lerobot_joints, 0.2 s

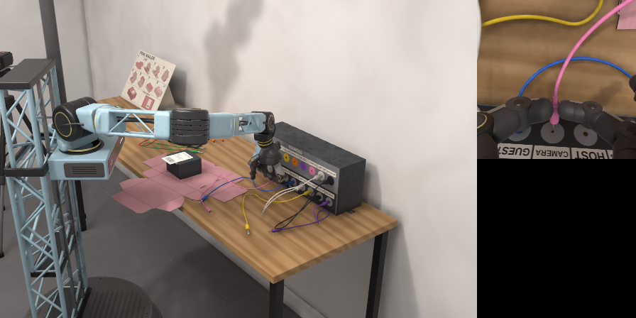R joints 37 80 75 102 -90 60 -63, 774 150 54, 20 16 -97, -62 78 0, 4, tips 0 -16 159, 30 95 177, 0 11 161, -30 95 176. Torso joints 537. Base. Camera 611 -1929 1112, 1 91 -42, 100 -1 0
{"j1.pos": 37.3, "j2.pos": 80.1, "j3.pos": 74.5, "j4.pos": 102.3, "j5.pos": -90.1, "j6.pos": 59.6, "j7.pos": -63.0, "grip.pos": 2, "thumb_x.pos": 0.0, "thumb_y.pos": -15.7, "thumb_z.pos": 158.7, "index_x.pos": 30.3, "index_y.pos": 94.5, "index_z.pos": 176.7, "middle_x.pos": 0.0, "middle_y.pos": 11.3, "middle_z.pos": 160.6, "ring_x.pos": -30.3, "ring_y.pos": 94.5, "ring_z.pos": 176.2, "t1.pos": 537.4, "forward.pos": 0.0, "left.pos": 0.0, "turn_left.pos": 0.0}

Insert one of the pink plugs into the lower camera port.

{"j1.pos": 34.2, "j2.pos": 79.6, "j3.pos": 73.9, "j4.pos": 98.7, "j5.pos": -87.9, "j6.pos": 62.2, "j7.pos": -64.9, "grip.pos": 0, "thumb_x.pos": 0.0, "thumb_y.pos": 1.4, "thumb_z.pos": 146.5, "index_x.pos": 30.3, "index_y.pos": 94.5, "index_z.pos": 176.7, "middle_x.pos": 0.0, "middle_y.pos": -14.5, "middle_z.pos": 142.6, "ring_x.pos": -30.3, "ring_y.pos": 94.5, "ring_z.pos": 175.8, "t1.pos": 537.5, "forward.pos": 0.0, "left.pos": 0.0, "turn_left.pos": 0.0}
